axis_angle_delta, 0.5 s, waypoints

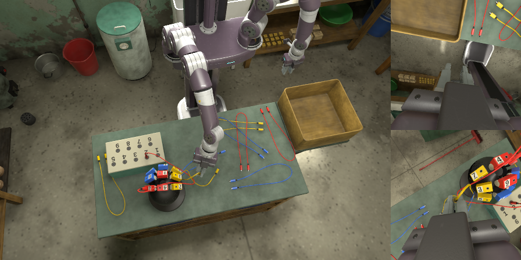R 659 -198 267, 39 -32 -87, -39 -91 16, 11. L 210 371 254, 0 0 -100, -1 -100 0, 26. Base. Camera 969 -289 1446, -40 9 -91, 21 98 1

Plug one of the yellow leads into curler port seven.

right position: 2.9 -4.2 3.1; rotation: -0.68 -0.23 0.70 34.0; gripper: 0.0
left position: 0.0 0.0 0.0; rotation: 0.85 -0.52 -0.06 0.1
base: 0.0 0.0 0.0
